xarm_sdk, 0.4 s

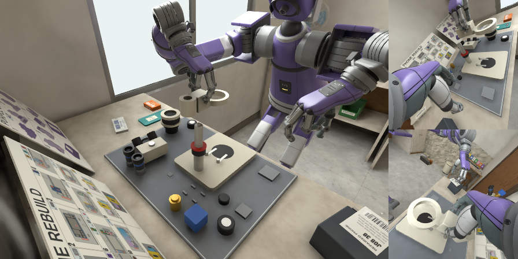R 512 -53 253, -1 -1 -100, -1 100 -1, 38, tips 15 21 124, 24 73 125, 6 74 125, -10 43 56. L 446 240 217, 1 0 -100, -77 64 -1, 59, tips 15 -10 124, 24 -84 125, 6 -84 125, -10 -40 66. Base. Camera 932 361 514, -58 -60 -55, -72 69 -1
right.set_servo_cartesian([512.5, -52.5, 252.7, -179.5, -0.5, -179.2])
right.set_gripper_position(335)
right.move_thumb(15.0, 20.7, 124.4)
right.move_index(24.0, 73.5, 125.3)
right.move_middle(6.0, 73.6, 124.9)
right.move_ring(-10.1, 42.5, 56.0)
left.set_servo_cartesian([445.8, 239.6, 217.1, -179.7, 0.4, -129.5])
left.set_gripper_position(524)
left.move_thumb(14.8, -9.8, 124.4)
left.move_index(23.7, -83.8, 125.5)
left.move_middle(6.0, -84.1, 125.5)
left.move_ring(-10.2, -40.1, 65.9)
base.move(0.0, 0.0, 0.0)

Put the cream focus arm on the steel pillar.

right.set_servo_cartesian([521.8, -0.8, 250.8, -179.3, -0.1, -178.7])
right.set_gripper_position(202)
right.move_thumb(18.1, 54.6, 112.6)
right.move_index(21.9, 53.9, 120.4)
right.move_middle(5.4, 56.0, 118.9)
right.move_ring(-10.1, 42.6, 55.9)
left.set_servo_cartesian([445.5, 239.7, 217.2, -179.6, 0.4, -129.5])
left.move_index(23.6, -84.0, 125.5)
left.move_middle(6.0, -84.3, 125.5)
left.move_ring(-10.2, -40.3, 65.5)
base.move(0.0, -0.1, 0.0)
